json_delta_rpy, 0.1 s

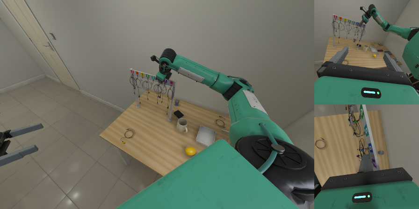R 656 -364 401, 43 -12 -90, 44 -84 32, 0. L 474 229 466, 13 -98 -15, -97 -16 18, 110. Base. Head -29 44. Camera 127 -40 782, 63 -35 -69, -48 -88 0

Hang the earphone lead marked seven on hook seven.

{"right": {"position": {"x": -0.1, "y": 1.0, "z": -5.1}}}
